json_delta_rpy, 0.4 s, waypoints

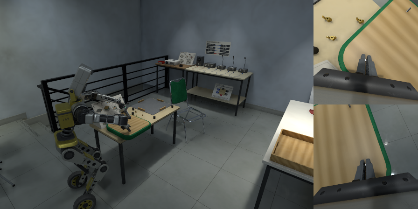R 488 -58 694, 51 13 -85, 25 -97 0, 5. L 613 249 694, 40 -35 -85, -65 -76 0, 5. Base. Camera -155 -1639 1720, 48 78 -40, 85 -52 0

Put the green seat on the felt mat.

{"right": {"position": {"x": 0.8, "y": -2.5, "z": 27.0}, "rotation": {"roll": 0.1, "pitch": 0.0, "yaw": 0.1}, "grip": 0.00}, "left": {"position": {"x": 1.0, "y": -2.6, "z": 26.8}, "rotation": {"roll": 0.1, "pitch": 0.1, "yaw": 0.0}, "grip": 0.00}, "base": {"forward": 0.1, "left": 0.0, "turn_left": 0.0}}
